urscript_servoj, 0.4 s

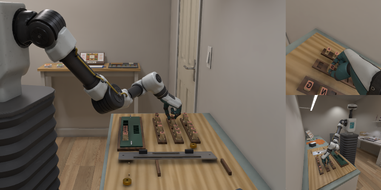R joints 22 28 66 -6 -68 76, 512 -551 52, 20 5 -98, 23 -97 0, 5, tips 15 32 124, 16 60 126, 7 44 71, -10 40 62, -21 40 56. Torso joints 448. Base. Camera -928 -672 546, 95 18 -26, 18 -98 1
servoj([0.3888, 0.4894, 1.1598, -0.0983, -1.1784, 1.3206])
rq_move(243)
set_thumb([0.015, 0.032, 0.124])
set_index([0.016, 0.060, 0.126])
set_middle([0.007, 0.044, 0.071])
set_ring([-0.010, 0.040, 0.062])
set_little([-0.021, 0.040, 0.056])
set_torso([0.448])
set_base([0.000, 0.000, 0.0000])

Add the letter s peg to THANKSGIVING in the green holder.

servoj([0.3361, 0.5255, 1.3812, -0.0547, -1.3615, 1.3166])
rq_move(255)
set_thumb([0.016, 0.045, 0.121])
set_index([0.018, 0.049, 0.122])
set_middle([0.007, 0.044, 0.066])
set_ring([-0.010, 0.041, 0.058])
set_little([-0.021, 0.041, 0.053])
set_base([0.000, 0.000, 0.0001])
